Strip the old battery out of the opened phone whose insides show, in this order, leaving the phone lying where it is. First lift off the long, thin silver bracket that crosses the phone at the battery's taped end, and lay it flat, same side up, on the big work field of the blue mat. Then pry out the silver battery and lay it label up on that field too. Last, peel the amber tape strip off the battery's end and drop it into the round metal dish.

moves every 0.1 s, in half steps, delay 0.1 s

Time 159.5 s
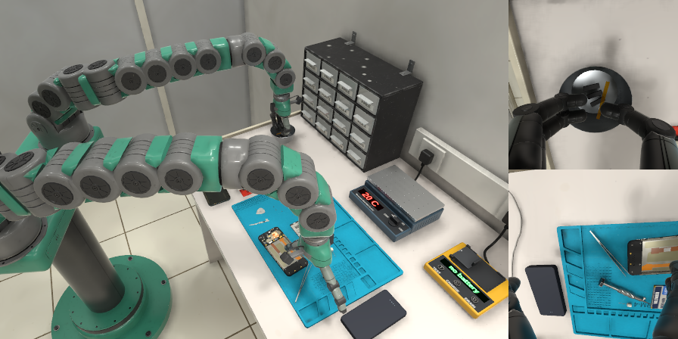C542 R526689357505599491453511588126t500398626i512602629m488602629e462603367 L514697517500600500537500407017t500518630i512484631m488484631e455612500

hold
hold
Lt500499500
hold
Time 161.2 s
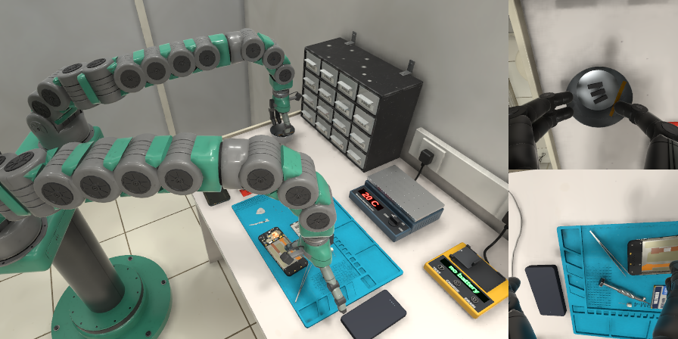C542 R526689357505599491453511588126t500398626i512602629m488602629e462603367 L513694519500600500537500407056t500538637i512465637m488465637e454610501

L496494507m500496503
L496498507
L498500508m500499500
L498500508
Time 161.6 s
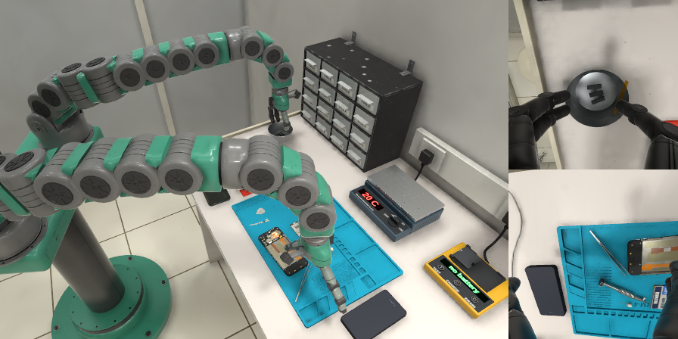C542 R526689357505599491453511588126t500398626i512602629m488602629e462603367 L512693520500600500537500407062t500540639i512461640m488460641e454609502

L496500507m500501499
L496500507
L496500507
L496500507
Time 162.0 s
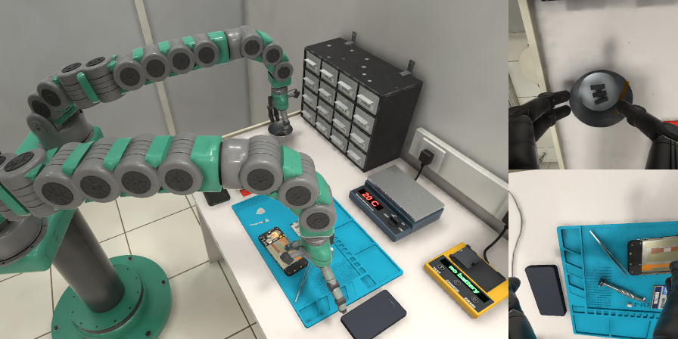C542 R526689357505599491453511588126t500398626i512602629m488602629e462603367 L512693522500600500537500407061t500540639i512461640m488461640e453609503

L496500507
hold
hold
hold
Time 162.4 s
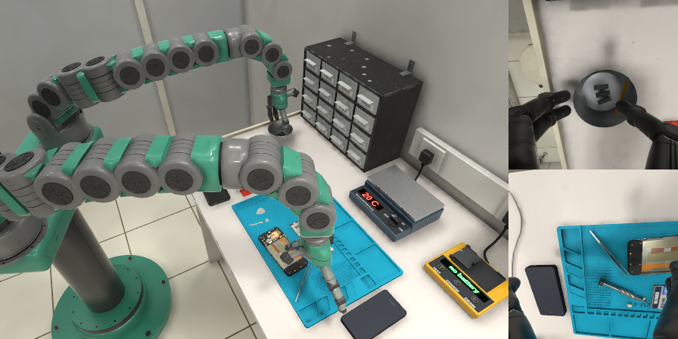C542 R526689357505599491453511588126t500398626i512602629m488602629e462603367 L511693523500600500537500407061t500540639i512461640m488461640e453608504

L496502501504490501500
L490506500509482504500
L492514498509486504500
L496522499504494501500
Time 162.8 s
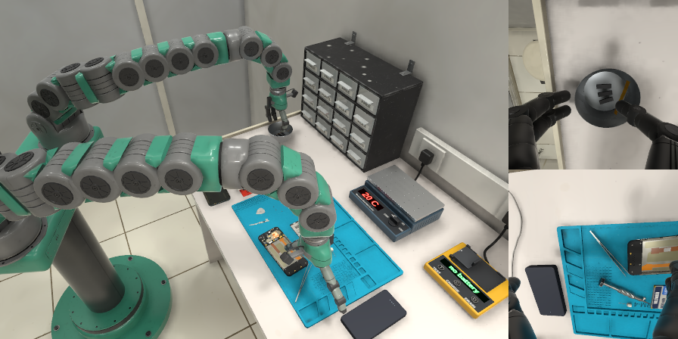C542 R526689357505599491453511588126t500398626i512602629m488602629e462603367 L510695523498600504545505411061t500540639i512461640m488461640e453609501

L500526500
L500524500
L502520500
L500516500
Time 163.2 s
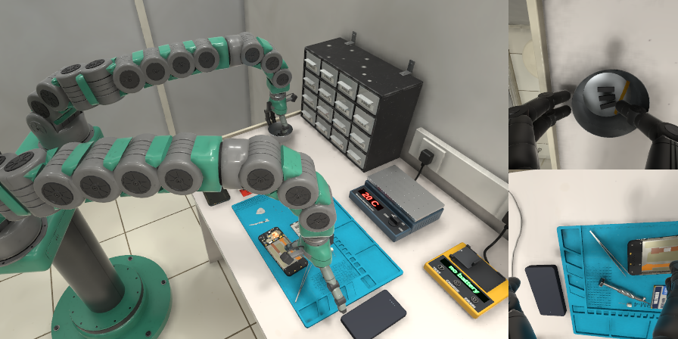C542 R526689357505599491453511588126t500398626i512602629m488602629e462603367 L510699523498600504545505411061t500540639i512461640m488461640e453612501

L500512498
L500510498t500501500
hold
L500508502
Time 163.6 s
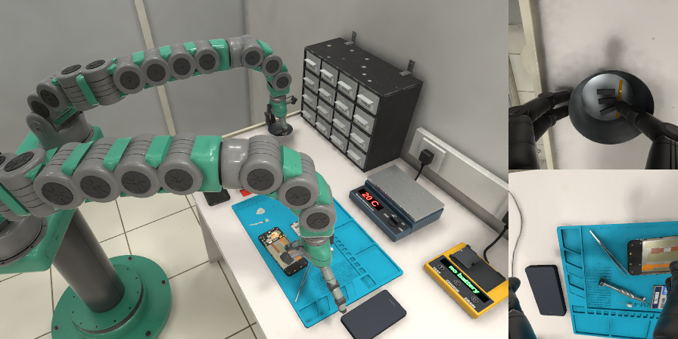C542 R526689357505599491453511588126t500398626i512602629m488602629e462603367 L510701523499600504545504411061t500539638i512461640m488461640e453613501

Lt500502501
hold
L500506500t500502502
hold
hold
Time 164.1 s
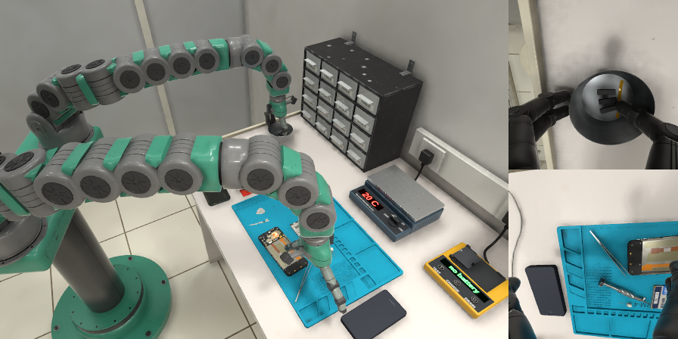C542 R526689357505599491453511588126t500398626i512602629m488602629e462603367 L510701523499600503545503411061t500539638i512461640m488461640e453613501

L500504500
L500502500t500503502
L500498498
L500496498
L500492498
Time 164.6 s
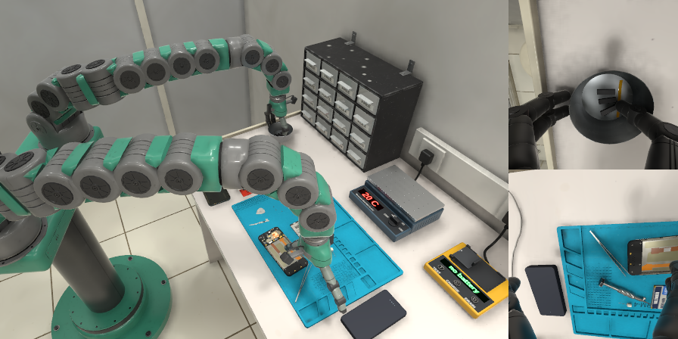C542 R526689357505599491453511588126t500398626i512602629m488602629e462603367 L510701523499600504545504411062t500540640i512461640m488461640e453613501

L500486500
L500480500t500499499
L500478502t500498499
L500484502
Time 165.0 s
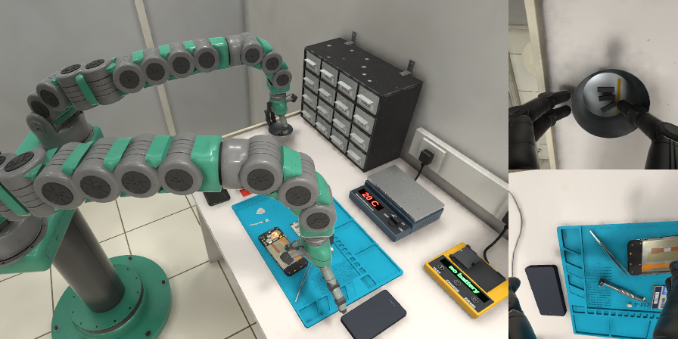C542 R526689357505599491453511588126t500398626i512602629m488602629e462603367 L510698523499600504545504411063t500542640i512461640m488461640e453611501

Lt500499499
hold
hold
R495504515500498500500 L500484500
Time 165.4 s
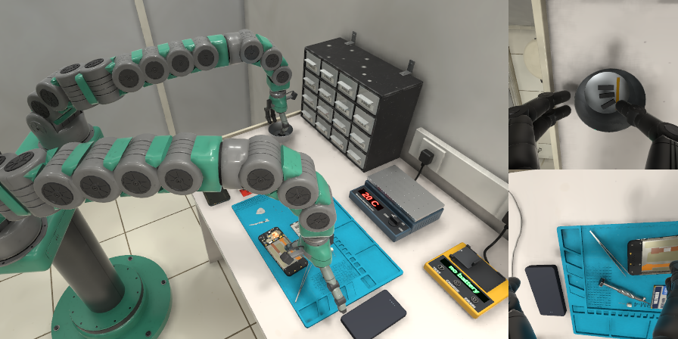C542 R526689357505599491453511588126t500398626i512602629m488602629e462603367 L510696523499600504545505411061t500540639i512461640m488461640e453610501

R488510534498496500500 L498464500
R484514552498494500500 L494444499
R483518558498492498500 L486434497
R480524551498492500500 L471434493e471444491
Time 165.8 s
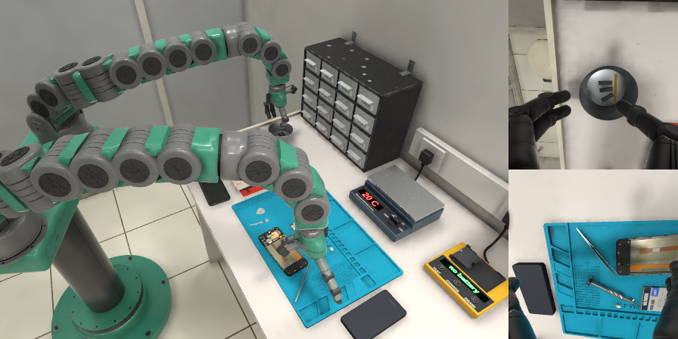C542 R524691365506599490450512586126t500398626i512602629m488602629e460601371 L509688523499600505545505411061t500540639i512461640m488461640e452606500

R485524538498494500500 L452446493e459438491
R488528524498496500500 L443456491
R492526517 L437460490
R495522511498498498500 L437464490
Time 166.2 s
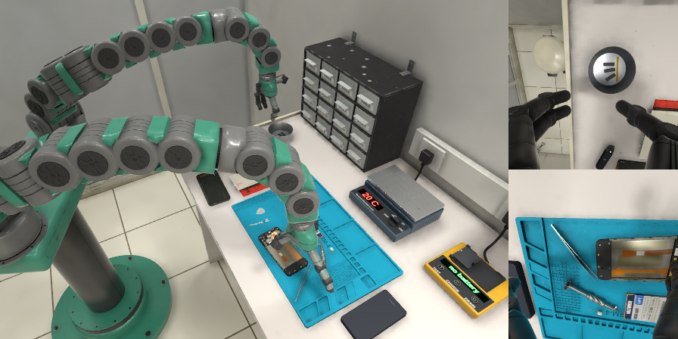C542 R521697372507599489447513584126t500398626i512602629m488602629e459601379 L498676521500600505545504411061t500540639i512461640m488461640e440588501

R498514508 L437468490
R499506504500498500500 L441470491
L450472493
L459478493
